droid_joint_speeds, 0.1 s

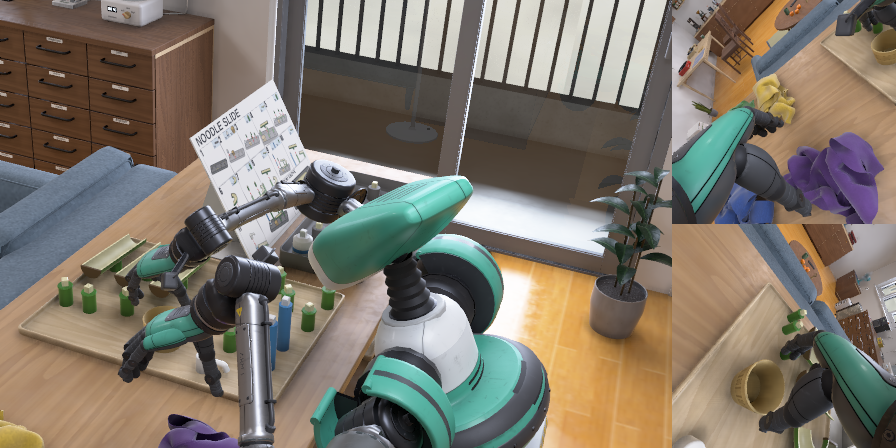R joints 132 18 -87 96 68 -101 69, 586 -6 93, 0 -25 -97, 100 -2 0, 87, tips 15 -5 124, 24 97 125, 6 98 125, -10 40 66, -21 39 60. L joints 154 86 -74 130 103 -104 46, 397 289 206, 0 0 -100, -100 0 0, 96, tips 15 12 123, 21 -106 124, 4 -106 125, -13 -107 122, -28 -104 102. Torso joints 64. Base. Camera -65 1146 975, 25 -84 -47, -94 -33 9

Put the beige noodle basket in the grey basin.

[0.01, 0.04, -0.18, 0.14, 0.02, 0.13, 0.15, 0.10, 0.000, 0.000, 0.000, 0.000, 0.000, 0.000, 0.000, 0.000, 0.000, 0.000, 0.000, 0.000, 0.000, 0.000, 0.000, 0.00, 0.01, 0.00, 0.00, 0.00, 0.00, 0.00, 0.00, 0.000, 0.000, 0.000, 0.000, 0.000, 0.000, 0.000, 0.000, 0.000, 0.000, 0.000, 0.000, 0.000, 0.000, 0.000, 0.001, 0.000, 0.000, 0.00]
